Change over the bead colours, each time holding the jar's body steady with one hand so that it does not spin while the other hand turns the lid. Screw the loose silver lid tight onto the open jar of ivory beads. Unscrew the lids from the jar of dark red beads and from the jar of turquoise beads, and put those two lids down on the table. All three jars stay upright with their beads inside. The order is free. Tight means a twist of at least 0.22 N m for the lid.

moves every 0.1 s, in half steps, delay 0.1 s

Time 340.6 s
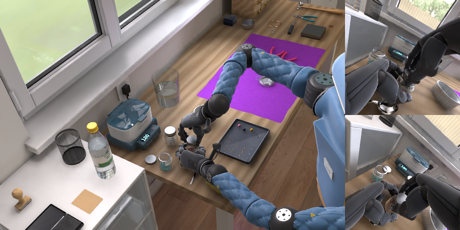C542 R492756501500600499412500548031t524522623i526570624m506571624r486542557e551707560 L492767500512544589599500486043t517485624i526425624m506425624r486457556e555731392

R504506501502486500500
R504506501502488500500t495550474
L509496494500502500500m500527490
hold
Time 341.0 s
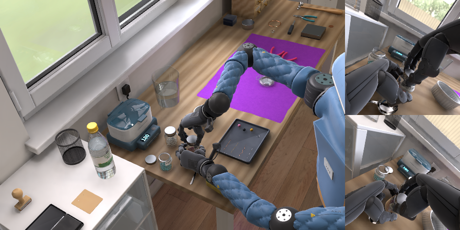C542 R492756501499600499410500543031t522523623i526569624m506572624r486542557e552707561 L492767501512544589599500487043t518485624i526426624m506425624r486457556e555732393

Rt496549474i498474490m500472487
hold
R505504503502498500500t496527491i499486496m500485495
R505502503502506500500t501500500i500500501m500499500e495494495
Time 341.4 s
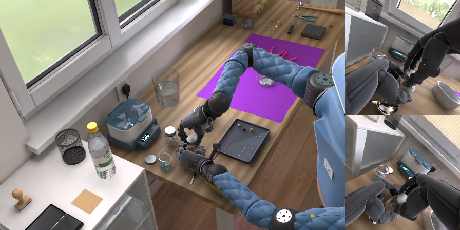C542 R492756501499600499410500543031t520523623i526569624m506573624r486542557e552707561 L492767501512544589599500487043t518485624i526426624m506426624r486457556e555732393

R504498501502512500500t500499500i500501500m500501500
R504496501502512500500t500499500i500501500m500501500
R504494501500510500500t499499500i500501500m500501500
R502492500500506500500t499499500i500502500m500502500
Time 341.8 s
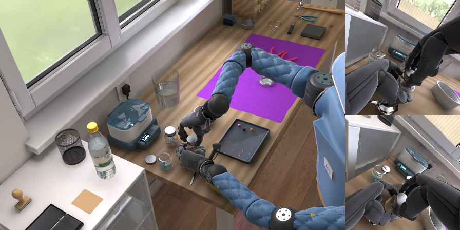C542 R492755501500600500414500551037t522520623i526572625m506575625r486542557e550706559 L492767501512544589599500486043t517485624i526426624m506425624r486457556e555731393

R502494500500514500500t497492500i501508500m500508500r500499503
R502494498500532500500t495487500i501514500m500511500r500499505
R501496496500544500500t495488500i501510500m500507500r500499505
R501498496502546500500t497496500i500503500m500502500r500499505 L508496498
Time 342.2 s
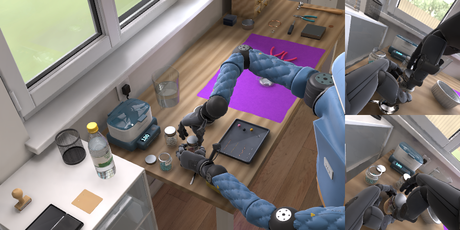C542 R492755501500600499424500566057t518510623i527583625m506584625r487541561e548706557 L492767500513544589599500486043t517485624i526426624m506425624r486457556e554731392

R502498498502536502500t499501500r500499505
Rt500503500
R502496498500504500500
hold
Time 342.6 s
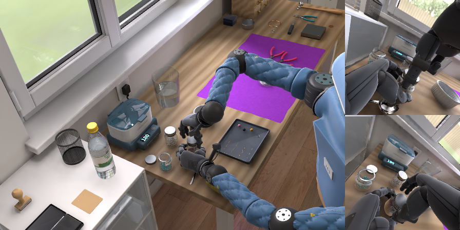C542 R492755501500600500440500580058t517509623i527584625m506584625r487540566e543706551 L492767500513544589599500486043t517485624i526426624m506425624r486457556e554730392

Rt500501500
R504496499t500505500i500496500m500495500
hold
R504498501t500505500i500496500m500495500
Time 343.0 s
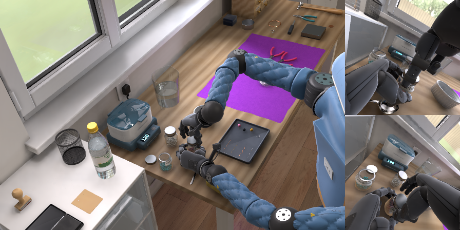C542 R492755501500600500440500580053t517512623i527581625m506582625r487540566e542706551 L492767500513544589599500486043t517485624i526426624m506425624r486457556e554730392

R504498499t500504500i500495500m500494500
Rt500504500i500495500m500494500
Rt500504500i499494500m500494500
Rt500504500i499494500m500494500
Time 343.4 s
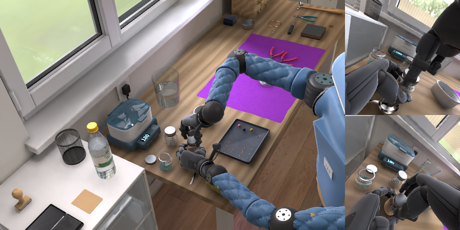C542 R492755501500600500440500580042t517516623i526576625m506574625r487540566e543706551 L492767500513544589599500486043t517485624i526426624m506425624r486457556e554730392

Rt500499500i499494500m500494500
Ri499494499m500500499
Rt501521496i499490497m500490496r500500499
Rt504543485i499481494m500481492r500500497
